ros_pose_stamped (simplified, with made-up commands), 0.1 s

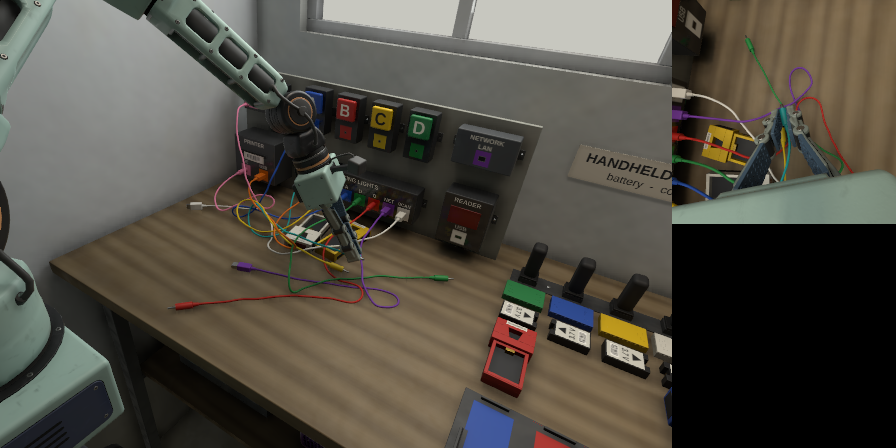R 558 -113 872, 17 -42 -89, -93 -37 0, 11. Base. Camera -11 -394 1307, 75 42 -52, 53 -84 8
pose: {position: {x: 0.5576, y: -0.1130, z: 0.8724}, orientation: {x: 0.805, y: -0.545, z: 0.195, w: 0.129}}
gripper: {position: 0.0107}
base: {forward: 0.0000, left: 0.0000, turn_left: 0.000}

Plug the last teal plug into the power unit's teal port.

pose: {position: {x: 0.5290, y: -0.1395, z: 0.8964}, orientation: {x: 0.864, y: -0.460, z: 0.179, w: 0.096}}
gripper: {position: 0.0005}
base: {forward: -0.0001, left: 0.0000, turn_left: 0.000}
